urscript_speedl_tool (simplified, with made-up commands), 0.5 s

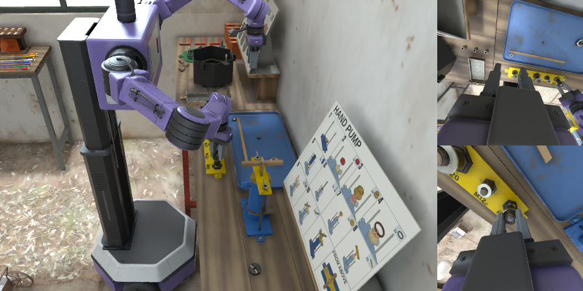R 14 865 1048, 0 100 1, 88 0 -47, 23. L 149 660 1384, 0 100 0, 9 0 -100, 36. Base. Camera 931, 1 62 79, 100 -2 0

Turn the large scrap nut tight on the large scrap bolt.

right: speedl(in_tool([-0.001, 0.001, 0.000, -0.01, 0.00, 1.93]), a=5)
right: rq_move(255)
left: speedl(in_tool([0.000, 0.000, 0.000, 0.00, 0.00, 0.00]), a=5)
left: rq_move(156)
set_base([0.000, 0.000, 0.000])
